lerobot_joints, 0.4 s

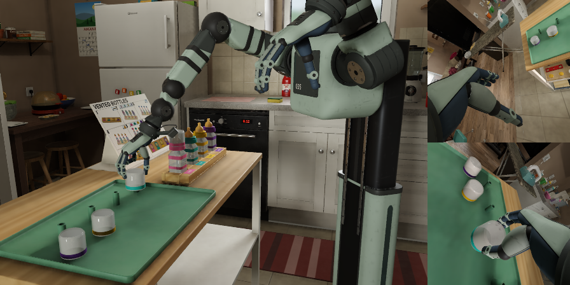R joints 116 -10 3 84 -3 6 -1, 616 -96 112, 0 -1 -100, 97 23 0, 49, tips 13 10 105, 20 72 105, 5 71 105, -9 34 50. L joints 153 -8 -77 119 -69 -18 -22, 386 410 394, 0 0 -100, -100 0 0, 81, tips 13 10 103, 18 -89 104, 3 -90 105, -11 -90 102. Torso joints 791. Base. Camera 667 977 442, -25 -94 -23, -96 26 -1
{"right_j1.pos": 116.0, "right_j2.pos": -10.2, "right_j3.pos": 2.9, "right_j4.pos": 83.9, "right_j5.pos": -2.8, "right_j6.pos": 5.6, "right_j7.pos": -1.4, "right_grip.pos": 60, "right_thumb_x.pos": 12.9, "right_thumb_y.pos": 10.3, "right_thumb_z.pos": 104.7, "right_index_x.pos": 19.7, "right_index_y.pos": 72.1, "right_index_z.pos": 105.4, "right_middle_x.pos": 4.8, "right_middle_y.pos": 70.8, "right_middle_z.pos": 105.1, "right_ring_x.pos": -8.7, "right_ring_y.pos": 34.1, "right_ring_z.pos": 50.4, "left_j1.pos": 153.1, "left_j2.pos": -7.7, "left_j3.pos": -76.9, "left_j4.pos": 119.1, "left_j5.pos": -69.1, "left_j6.pos": -18.0, "left_j7.pos": -21.7, "left_grip.pos": 100, "left_thumb_x.pos": 12.6, "left_thumb_y.pos": 10.3, "left_thumb_z.pos": 103.3, "left_index_x.pos": 17.7, "left_index_y.pos": -89.0, "left_index_z.pos": 104.3, "left_middle_x.pos": 3.4, "left_middle_y.pos": -89.5, "left_middle_z.pos": 105.3, "left_ring_x.pos": -10.5, "left_ring_y.pos": -90.1, "left_ring_z.pos": 102.1, "t1.pos": 791.0, "forward.pos": 0.0, "left.pos": 0.0, "turn_left.pos": 0.0}

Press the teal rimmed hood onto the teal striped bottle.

{"right_j1.pos": 131.5, "right_j2.pos": -3.5, "right_j3.pos": -0.8, "right_j4.pos": 105.0, "right_j5.pos": -5.9, "right_j6.pos": 10.6, "right_j7.pos": -3.7, "right_grip.pos": 42, "right_thumb_x.pos": 15.9, "right_thumb_y.pos": 47.1, "right_thumb_z.pos": 93.5, "right_index_x.pos": 18.0, "right_index_y.pos": 51.3, "right_index_z.pos": 102.4, "right_middle_x.pos": 4.9, "right_middle_y.pos": 52.1, "right_middle_z.pos": 100.2, "right_ring_x.pos": -8.7, "right_ring_y.pos": 35.9, "right_ring_z.pos": 47.2, "left_j1.pos": 153.1, "left_j2.pos": -7.7, "left_j3.pos": -76.9, "left_j4.pos": 119.0, "left_j5.pos": -69.1, "left_j6.pos": -18.0, "left_j7.pos": -21.6, "left_grip.pos": 100, "left_thumb_x.pos": 12.6, "left_thumb_y.pos": 10.3, "left_thumb_z.pos": 103.3, "left_index_x.pos": 17.7, "left_index_y.pos": -89.0, "left_index_z.pos": 104.3, "left_middle_x.pos": 3.4, "left_middle_y.pos": -89.5, "left_middle_z.pos": 105.3, "left_ring_x.pos": -10.5, "left_ring_y.pos": -90.1, "left_ring_z.pos": 102.1, "t1.pos": 790.9, "forward.pos": 0.0, "left.pos": 0.1, "turn_left.pos": 0.0}
